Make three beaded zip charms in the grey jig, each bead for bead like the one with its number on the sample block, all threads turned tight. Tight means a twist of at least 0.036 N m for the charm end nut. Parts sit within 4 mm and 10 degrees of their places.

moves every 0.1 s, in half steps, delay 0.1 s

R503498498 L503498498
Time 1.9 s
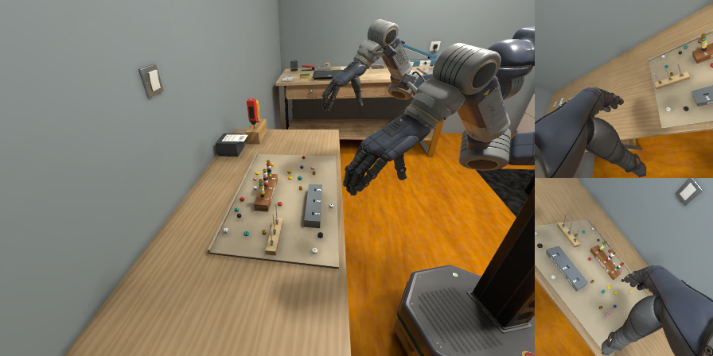C534 R557577467500600500401500485096t515488623i521606624m504606625r487607622l472604602e627575512 L548581362500600500599500515096t515512623i521394624m504394625r487393622l472396602e623582389

B503500500
B511501500
B522501500
L495504496 B533502500
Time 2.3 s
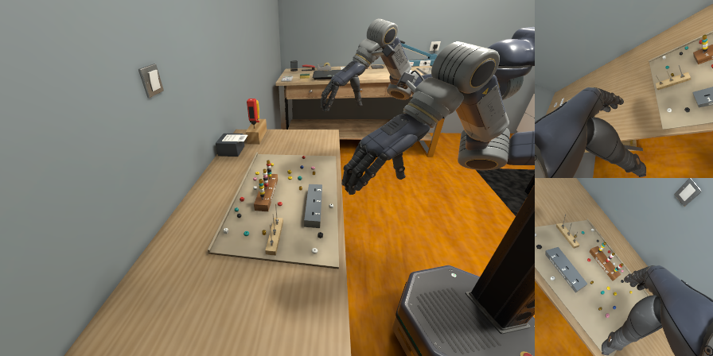C534 R555576467500600500401500485096t515488623i521606624m504606625r487607622l472604602e625575512 L546580361500600500599500515096t515512623i521394624m504394625r487393622l472396602e621582388

B541503501
B547503501
B549503500
B549503500
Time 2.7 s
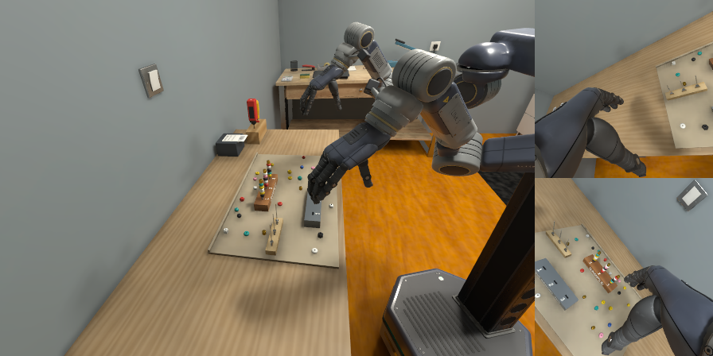C534 R535577462500600500401500484096t515488623i521606624m504606625r487607622l472604602e608575508 L526581356500600500599500516096t515512623i521394624m504394625r487393622l472396602e604582384

B547503500
B542502500
B534502500
B524501501
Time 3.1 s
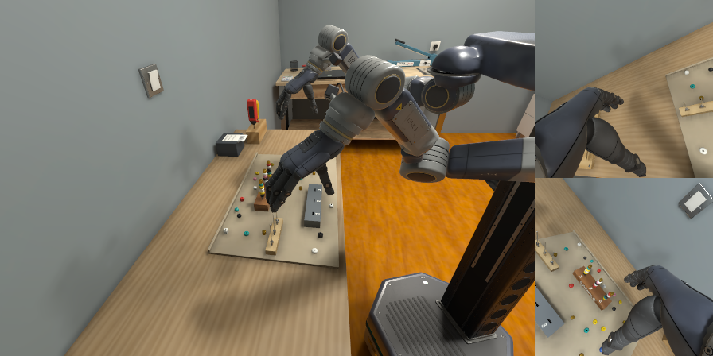C534 R515577458500600500401500485096t515488623i521606624m504606625r487607622l472604602e588575503 L506581352500600500599500515096t515512623i521394624m504394625r487393622l472396602e584582380

B514501501
hold
hold
hold
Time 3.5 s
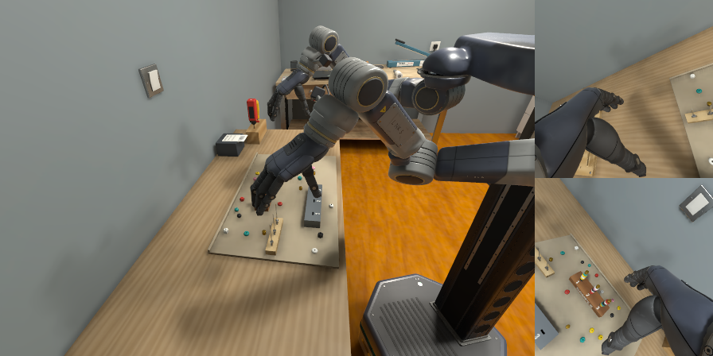C534 R511576457500600500401500484096t515488623i521606624m504606625r487607622l472604602e581575502 L502581351500600500599500516096t515512623i521394624m504394625r487393622l472396602e577582379

hold
hold
hold
hold
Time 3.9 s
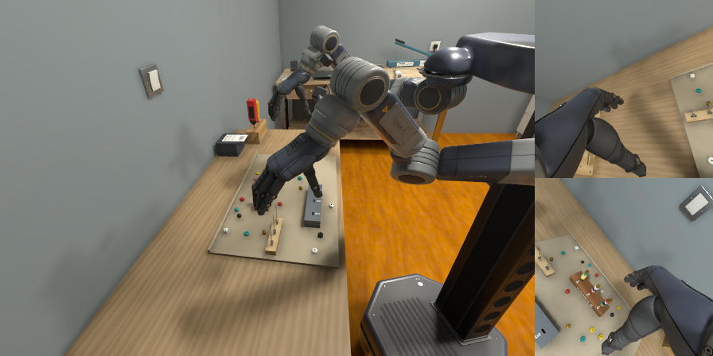C534 R510577457500600500401500484096t515488623i521606624m504606625r487607622l472604602e581575502 L502581351500600500599500516096t515512623i521394624m504394625r487393622l472396602e577582378

hold
L504498499
Ri499500500m500496500
Ri497500500m500476497r500484501l500495502
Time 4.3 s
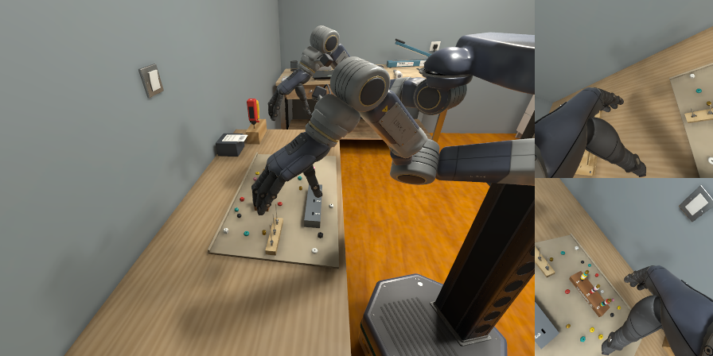C534 R511576457500600500401500484096t515488623i521606624m504606625r487607622l472604602e581575502 L502581351500600500599500516096t515512623i521394624m504394625r487393622l472396602e577582378

Ri496500500m501449480r500456492l502471507
Ri495500500m502445456r502438465l506442491
Rm502466457r503452448l507442463
Rm501488473r502479458l505467455
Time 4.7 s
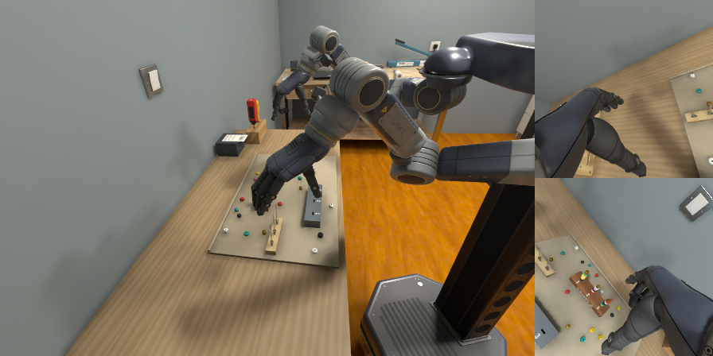C534 R511577457500600500401500484074t515488623i516605624m505549594r488550601l475557603e581575502 L502581351500600500599500516096t515512623i521394624m504394625r487393622l472396602e577582378

Rl501493467
Rm500499495r500500495l500500489
Rr500500498l501500498
Rr500500498l501500498
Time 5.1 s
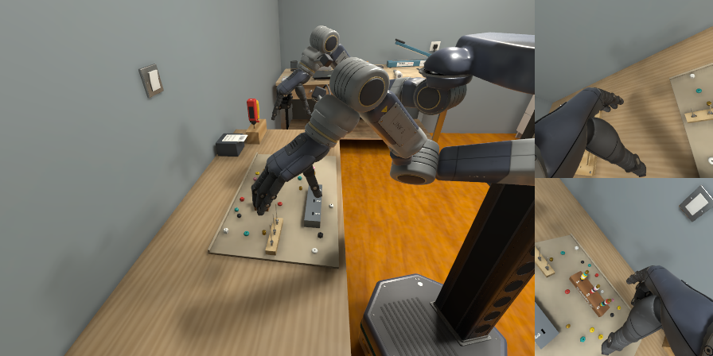C534 R511576457500600500401500484072t515488623i515605624m506544576r490540570l479538562e581575502 L502581351500600500599500516096t515512623i521394624m504394625r487393622l472396602e577582378

Rr500500498l500501497
Rr500500498l500500498
Rr500500498l500500499
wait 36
R497510482500502500500t500504501i500491502 L517498485
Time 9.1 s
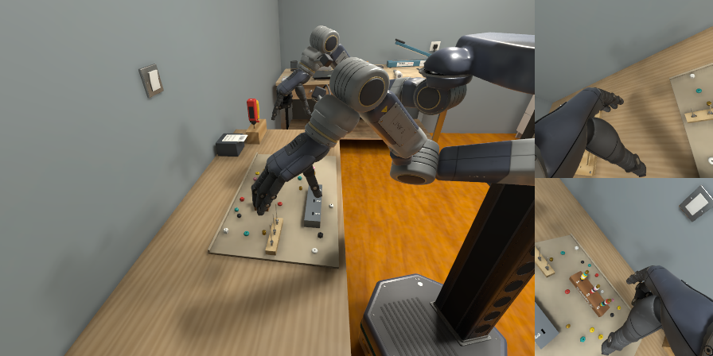C534 R511576457500600500401500484072t515488623i515605624m506544575r490540566l479539560e581575502 L502581351500600500599500516096t515512623i521394624m504394625r487393622l472396602e577582378

R491522464500504500500t500512501i500483499 L533498471
R486534443500508500500i500484497 L550500456
R480544428500510500500t500511499i500488490 L563500444e503512498
R477550420501514502500t500510494i501488484 L571498438e507490513
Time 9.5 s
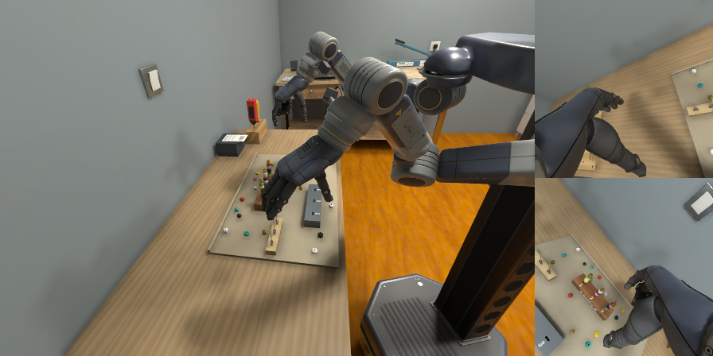C534 R508581450501600500401500488054t515498624i515589623m506544575r490540566l479539560e577576499 L508581346500600500599500516096t515512623i521394624m504394625r487393622l472396602e577584378

R478552419501516502500t500513487i501489487 L573498437e511466529
R480550421500516500500t500512484i501490493 L574498439e511450532
R478550422500518500500t501511488i501491499 L574498439e508442524
R477552420500518500500t501512494i501488500 L573498437e504434519
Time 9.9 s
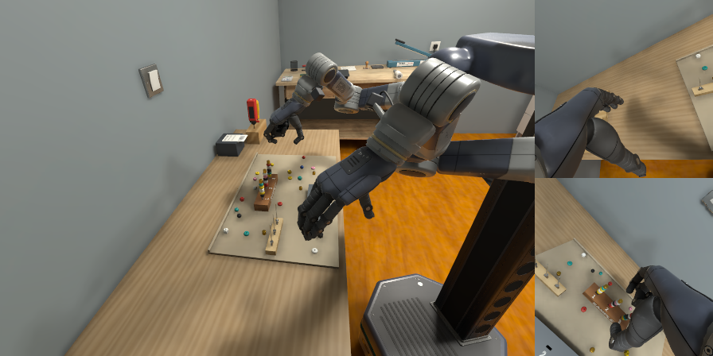C534 R503593432501600500400501499031t516513613i516575608m506544575r490540566l479539560e567579491 L524581332500600500599500516096t515512623i521394624m504394625r487393622l472396602e579579383

R477552420500516500500t501510498i501489500 L571500438e503422515
R478550422501516502500t501510499i501494499 L564500446e501428509
R479550424500516503500t501507500i501497500 L553498457e496448498
R482548431498512501500t501506500i500499500 L538498467e494462492
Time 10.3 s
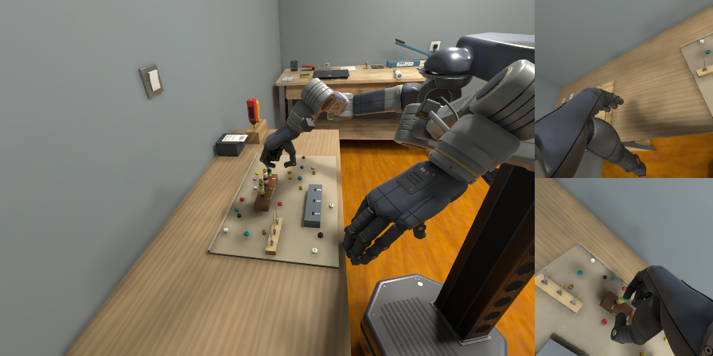C534 R498603417501600500401501511014t517524607i518563608m506544574r490540566l479539560e557581478 L538581321500600500599500516096t515512623i521394624m504394625r487393622l472396602e580563386

R486542446500508500500t500497499i501496499 L524500478e495476494
R491532467t500504497i501490495m500500497r500501498l500500498 L512498489e496488495
R498524484500502500500t500502500i499500500m500500499r500501500l501500500
R502512496i499503501m500500501l500500501
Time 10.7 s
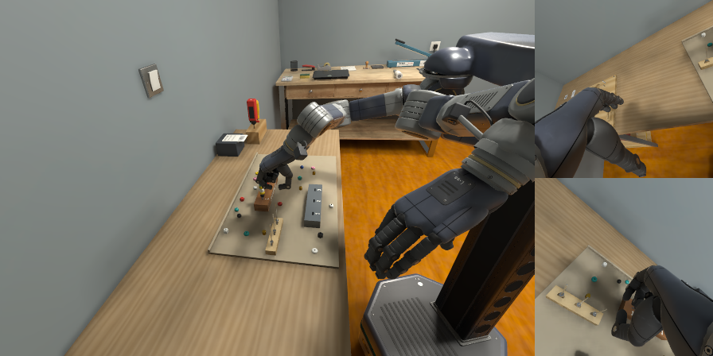C534 R494615403501600500402501519007t517529606i519558607m506544574r490540566l479539559e552584467 L545581314500600500599500516096t515512623i521394624m504394625r487393622l472396602e579557385

Rt500501501m500500502r500500501l500500501 L503500500
hold
hold
hold
hold
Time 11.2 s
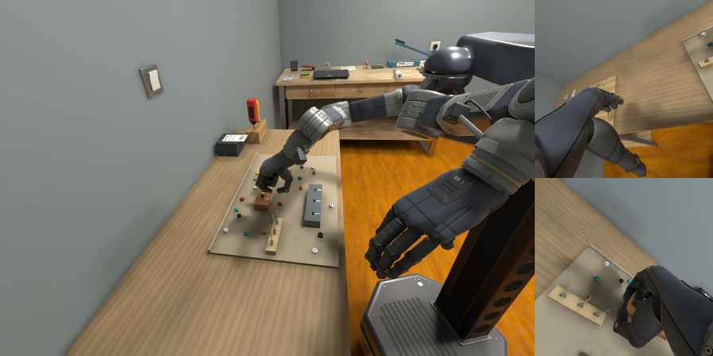C534 R494616402501600500402501519004t517533606i518561608m506544574r490540566l479539560e552585467 L545581315500600500599500516096t515512623i521394624m504394625r487393622l472396602e579557385

R503498498 L503498498
R503496498 L505498496
hold
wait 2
R503510500
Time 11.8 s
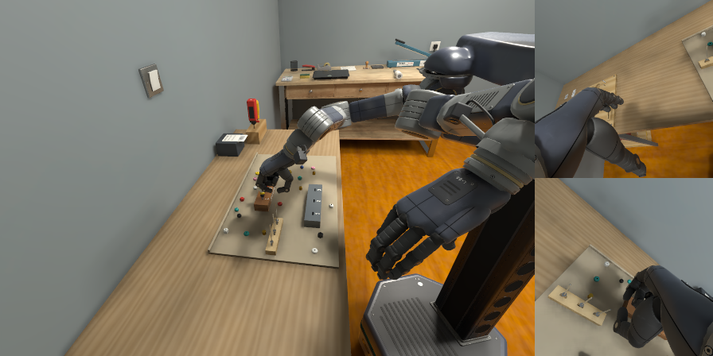C534 R494616402501600500402501519004t517533606i518561608m506544574r490540566l479539560e552585467 L545581314500600500599500516096t515512623i521394624m504394625r487393622l472396602e579557385

R503524500500502503500
R502534499
R502534499
R503528500
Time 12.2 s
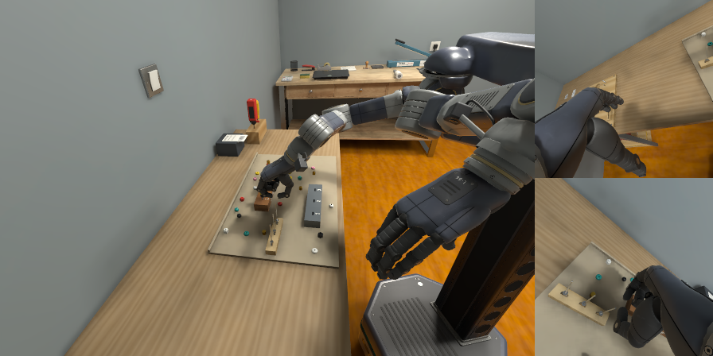C534 R494622402500600500402500520005t517533606i518561608m506544574r490540566l479539560e553588467 L545581314500600500599500516096t515512623i521394624m504394625r487393622l472396602e579557385

R503518500
R502508499
hold
hold
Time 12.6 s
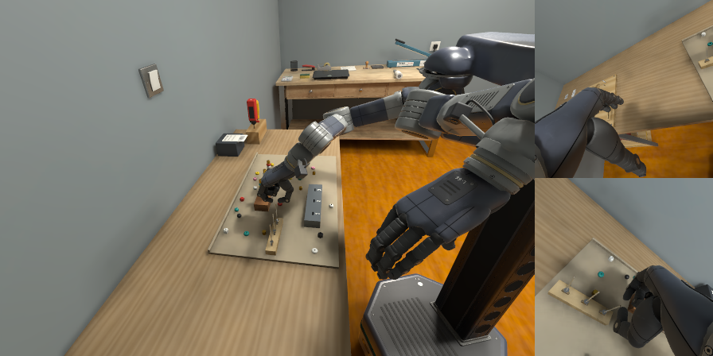C534 R494625402500600500402500520005t517533606i518561608m506544574r490540566l478539560e554590467 L545581314500600500599500516096t515512623i521394624m504394625r487393622l472396602e579557385

hold
R501512502e500498503
R501528502
R501538502
R502544499
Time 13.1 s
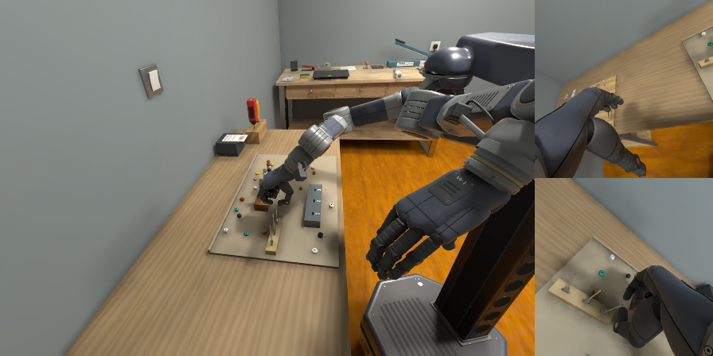C534 R494629403500600500402500520005t517533606i518561608m506544574r490540566l479539560e554591468 L545581314500600500599500516096t515512623i521394624m504394625r487393622l472396602e579557385

R502540499
R502532499
R502522499
R504516499
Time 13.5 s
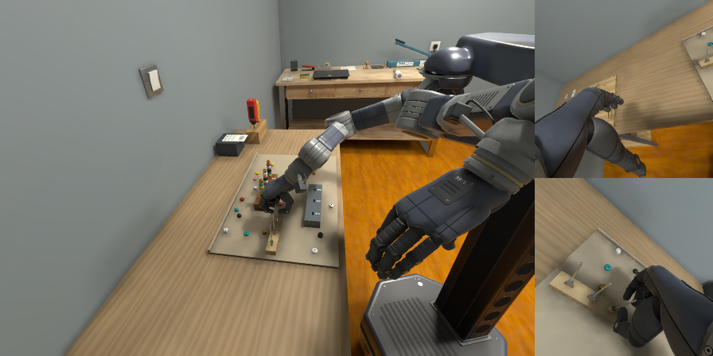C534 R494637403500600500402500520005t517533606i518561608m506544574r490540566l478539560e557595467 L545581314500600500599500516096t515512623i521394624m504394625r487393622l472396602e579557385

hold
R502500499
hold
Rt500505500i500495500
hold
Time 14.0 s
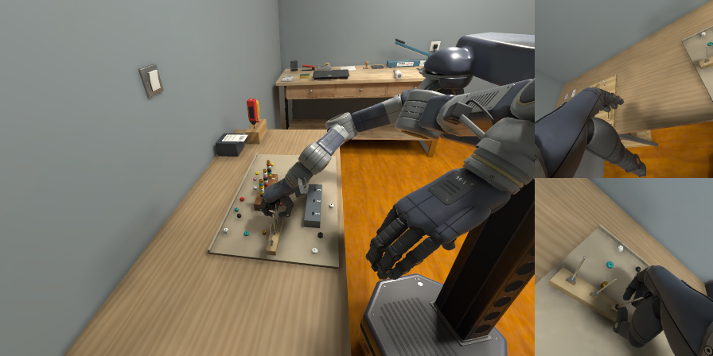C534 R494640403500600500402500520005t517533606i518561608m506544574r490540566l478539560e557597467 L545581314500600500599500516096t515512623i521394624m504394625r487393622l472396602e579557385

Ri501495500
Ri501495500
Ri501495500
Rt500501500i500495500
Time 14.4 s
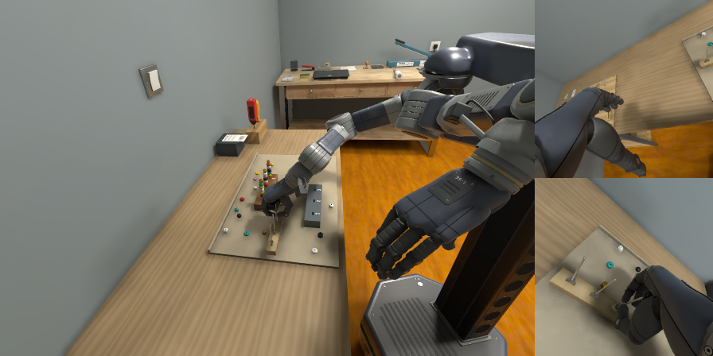C534 R494640403500600500402500520000t517538606i519555608m506543574r490540566l478539560e557596467 L545581314500600500599500516096t515512623i521394624m504394625r487393622l472396602e579557385

Rt500502500
Rt500500499i500498499m500500499r500500499l500500499
Rm500500497r500500497l500500498
Rt501502499i501497498l501500497
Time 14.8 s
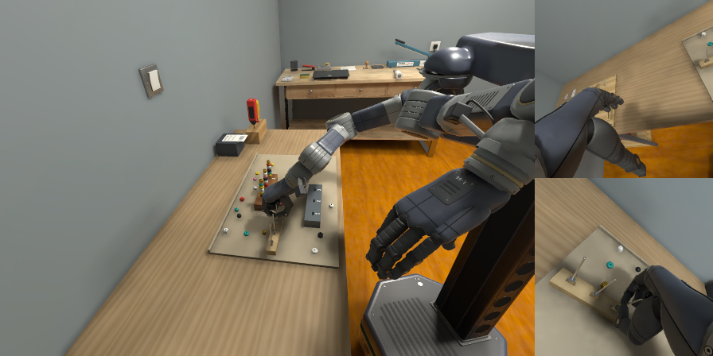C534 R494640403500600500402500520000t517538607i519552609m506543574r490540566l478539559e557596467 L545581314500600500599500516096t515512623i521394624m504394625r487393622l472396602e579557385

Rm500500497r500500497l501501498
Rr500501498l501501498
Rt500502499m500500498
R503488500l500500499
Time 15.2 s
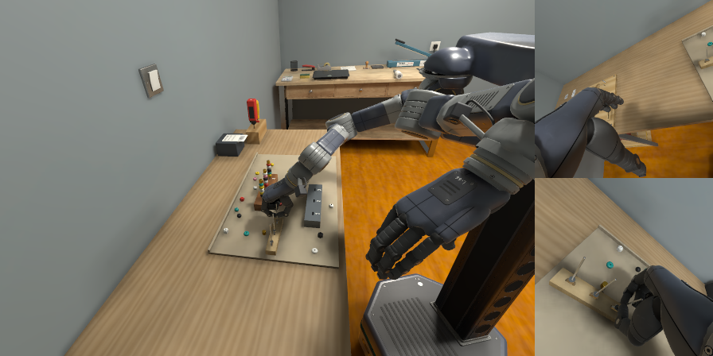C534 R494640403500600500402500520000t518538606i520552608m506544570r490540563l479540556e557596467 L545581314500600500599500516096t515512623i521394624m504394625r487393622l472396602e579557385

R503472500r500500499e491482501
R508460501500502497500
R522462504500504490500
R537470507501506482500
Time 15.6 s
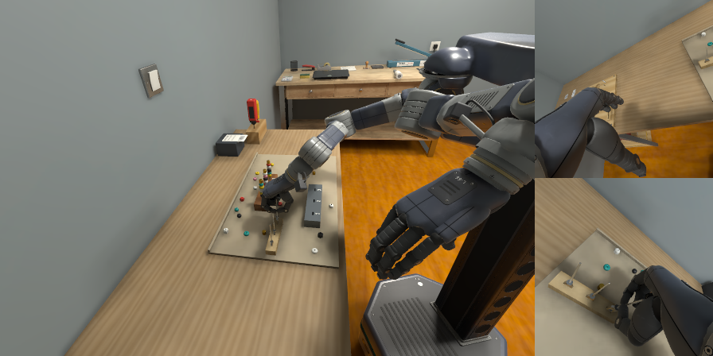C534 R494635403500600500402500521000t518538606i520552608m506544569r490541562l479540556e556594468 L545581314500600500599500516096t515512623i521394624m504394625r487393622l472396602e579557385

R550480511500508473500
R557488513499510468500
R556492516499510468500e497494500
R555496514499510468500e498496501
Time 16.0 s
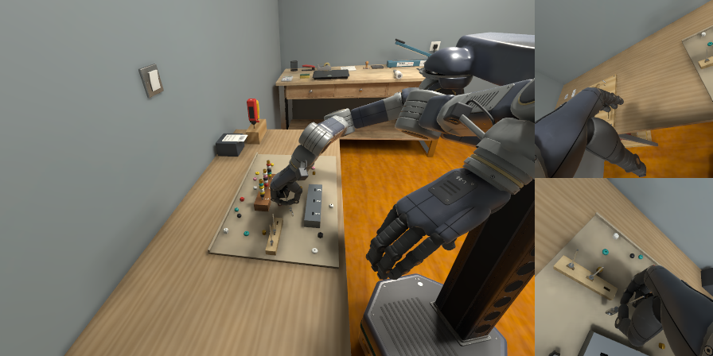C534 R503630405516599499405515526000t518538606i520551608m506544569r490541562l479540555e555592468 L545581314500600500599500516096t515512623i521394624m504394625r487393622l472396602e579557385

R552500514499510471500e501498504
R543508511499508478500e503494510
R529512506499504486500e503492510
R517512503500502493500e502496506
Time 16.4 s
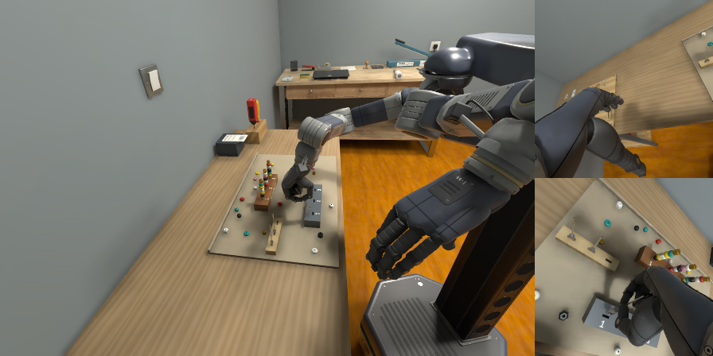C534 R516630409538592496413537533000t518538606i520551608m506544569r490541562l479540555e556591470 L545581314500600500599500516096t515512623i521394624m504394625r487393622l472396602e579557385

hold
hold
R502498499
hold
R502500499
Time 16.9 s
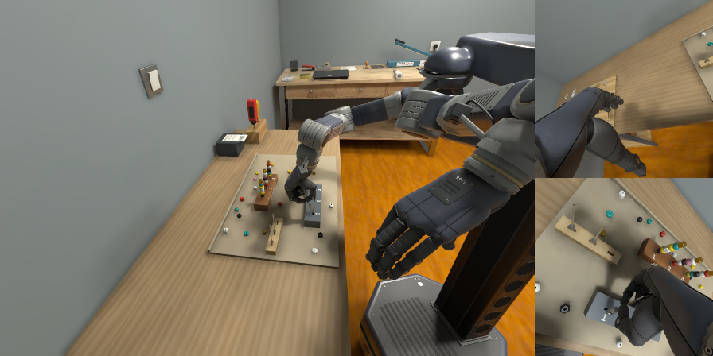C534 R518632409541591496415540534000t518538606i520551608m506544569r490541562l479540555e556591470 L545581314500600500599500516096t515512623i521394624m504394625r487393622l472396602e579557385

R502504499500498497500
R502506499
R502506499500498500500
R500506500500498500500
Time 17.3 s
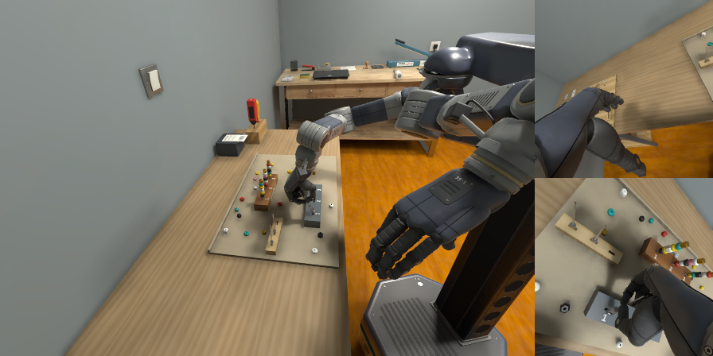C534 R518633409542590496415541533000t518538606i520551608m506544569r490541562l479540555e556591470 L545581314500600500599500516096t515512623i521394624m504394625r487393622l472396602e579557385

R498504501
R496502501
R496502501
R502500499501500509500
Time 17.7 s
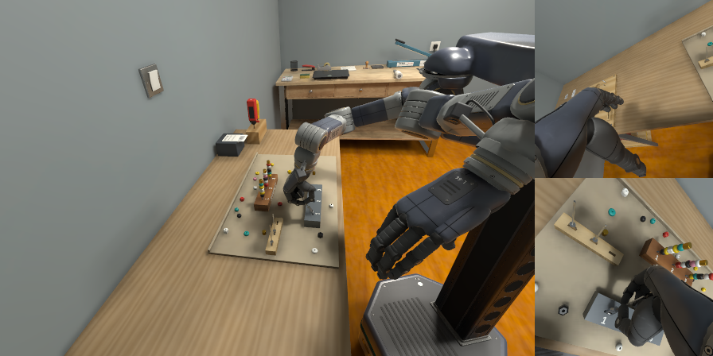C534 R517634409543590497415541532000t518538606i520551608m506544569r490541562l479540555e556592470 L545581314500600500599500516096t515512623i521394624m504394625r487393622l472396602e579557385

R510496497506500523500
R516492495508500531500
R519492496507500534500 L504498499
R519494496507500534500e505500511
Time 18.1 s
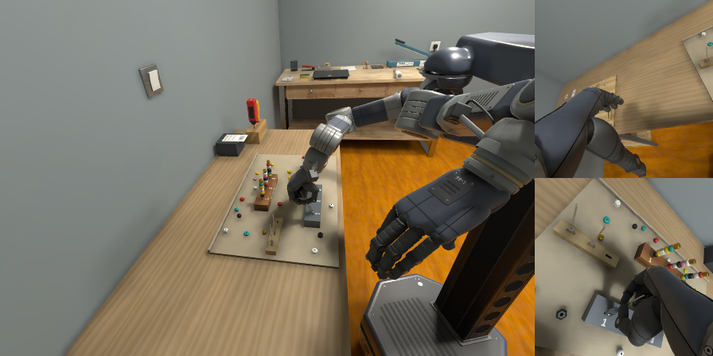C534 R519634409526597501409524533000t518538606i520551608m506544569r490541562l479540555e557592472 L545581314500600500599500516096t515512623i521394624m504394625r487393622l472396602e579557385

R519496496507500534500e503498508
R518496494506500532500
R518496494507500530500
R515498497505500521500
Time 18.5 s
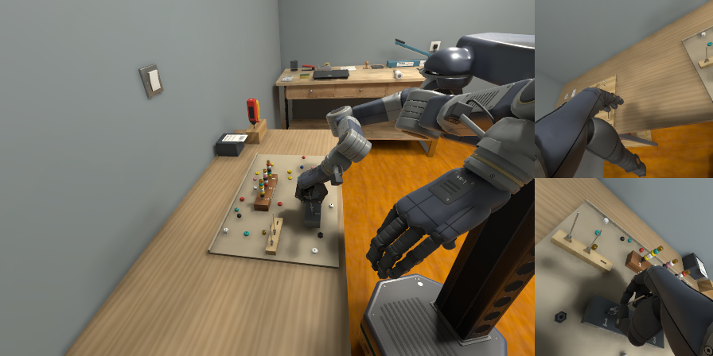C534 R521633409500600505406499534000t518538606i520551608m506544569r490541562l479540555e559593474 L545581314500600500599500516096t515512623i521394624m504394625r487393622l472396602e579557385

hold
hold
hold
R502506499501500502500
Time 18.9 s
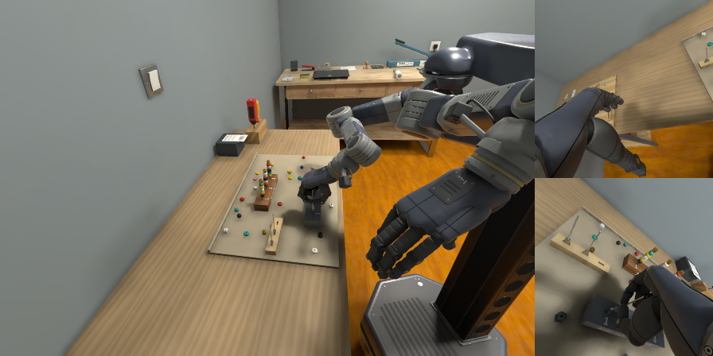C534 R522633408494600507406492534000t518538606i520551608m506544569r490541562l479540555e559593473 L545581314500600500599500516096t515512623i521394624m504394625r487393622l472396602e579557385

R503512498
R503514498500500503500
R504514499501498504500
R504512499
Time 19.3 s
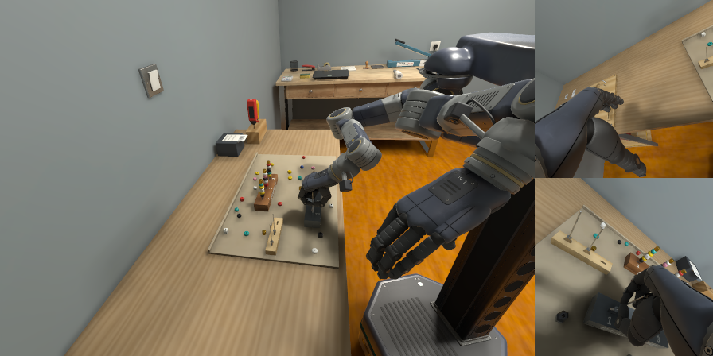C534 R522636408492599507406490533000t518538606i520551608m506544569r490541562l479540555e559594473 L545581314500600500599500516096t515512623i521394624m504394625r487393622l472396602e579557385

R502510499501500502500i500499499
R502506499t500501500i500499500
Rt500499500i500501500
Rt500497500i500502500
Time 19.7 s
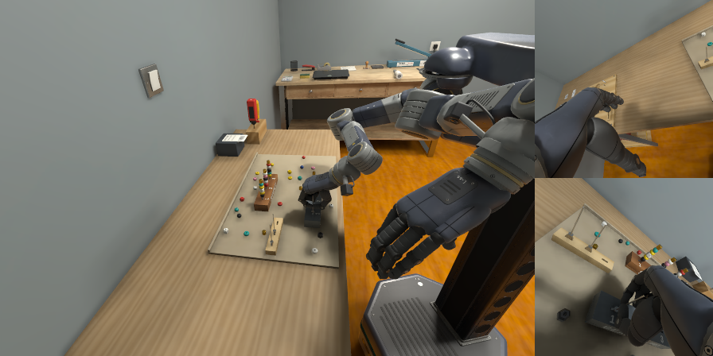C534 R522638408491599508406489533000t517538606i519552608m506544569r490541562l479540555e560595473 L545581314500600500599500516096t515512623i521394624m504394625r487393622l472396602e579557385

Rt500496500i500504500
Rt500495500i500505500
Rt500490501i499513500m500500502r500500502l500500502
Rt500494500i498511500m500500503l500499502
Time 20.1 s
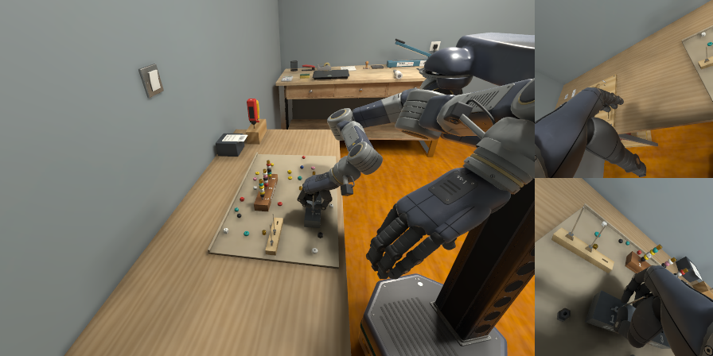C534 R522638408491599508406489533002t517533606i520556608m506544569r490541562l479540556e560595473 L545581314500600500599500516096t515512623i521394624m504394625r487393622l472396602e579557385

Rm500500504r500499503l500499503
Rr500500502l500500502
Rm500500502r500500502
Rl501500501
hold
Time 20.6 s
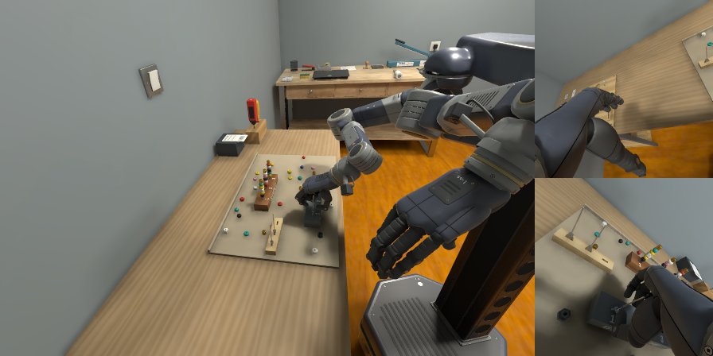C534 R522638408491599508406489533012t517528606i518566608m506543574r490540566l479539559e560595473 L545581314500600500599500516096t515512623i521394624m504394625r487393622l472396602e579557385

hold
R502478499e493486500
R502456499e487478499
R502436499e484474499
R497428500500498500500e484470499
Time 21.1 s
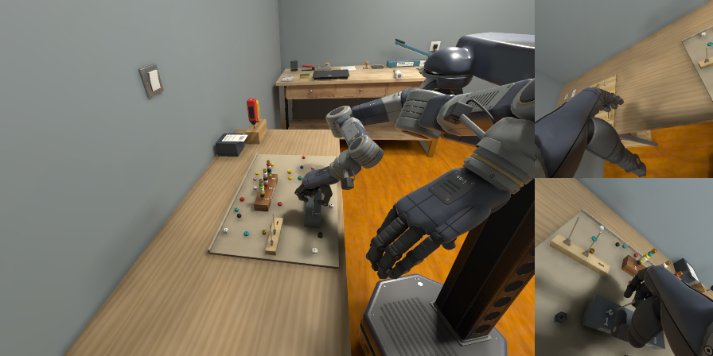C534 R522631408491599508406489533012t517528606i518566608m506543574r490540566l479539559e559593473 L545581314500600500599500516096t515512623i521394624m504394625r487393622l472396602e579557385

R478442504500492500500
R456468507499486498500
R431496511498478497500
R413516513498470497500e519492533
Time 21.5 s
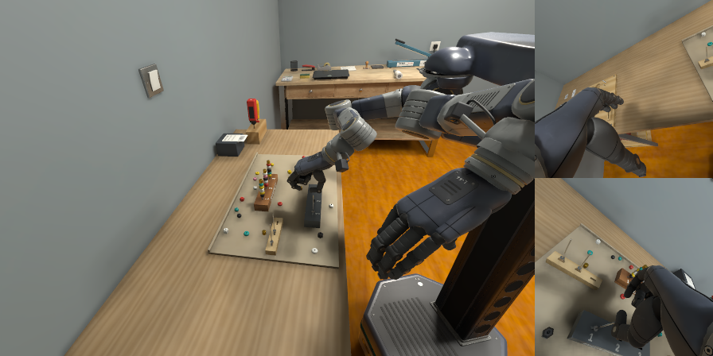C534 R517621409491599507404490528012t517528606i518566608m506543574r490540566l479539559e557587475 L545581314500600500599500516096t515512623i521394624m504394625r487393622l472396602e579557385

R413526513498466497500e520496530
R419530514496464498500e518498524
R422532512496464498500e513498518
R424532511498464497500
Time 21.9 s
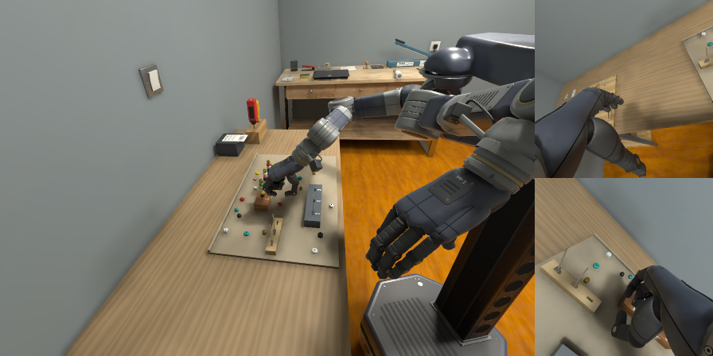C534 R496627412494600503400494500012t517528606i518566608m506543574r490540566l479539559e561586481 L545581314500600500599500516096t515512623i521394624m504394625r487393622l472396602e579557385

R424532511498464497500
R424534511498464497500
R419536512498466497500
R415538512500466497500
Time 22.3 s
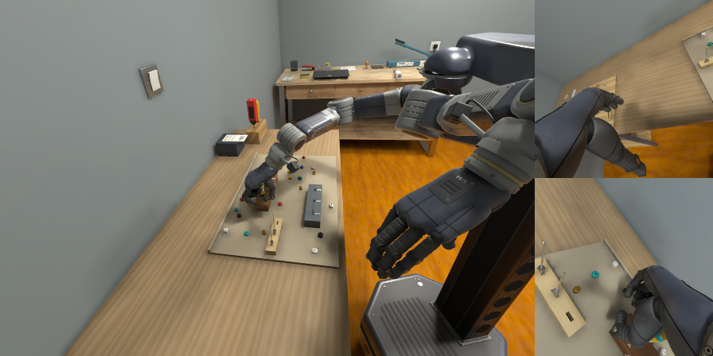C534 R478635415498600500404498473012t517528606i518566608m506543574r490540566l479539559e560585480 L545581314500600500599500516096t515512623i521394624m504394625r487393622l472396602e579557385

R421538510500472497500
R434536508499478498500
R459532505500486500500e480506455
R483526500501492502500e487504472
